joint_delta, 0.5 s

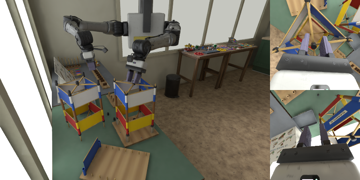R joints 111 61 -116 97 105 -79 -64, 521 -380 355, -1 11 -99, 99 11 0, 26. L joints 88 -12 -88 36 83 -62 11, 706 -144 345, 37 -29 -88, -62 -79 1, 32. Torso joints 403. Camera 1408 -170 676, -87 5 -48, 6 100 -1

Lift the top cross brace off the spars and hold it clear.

L500500500499500500500468
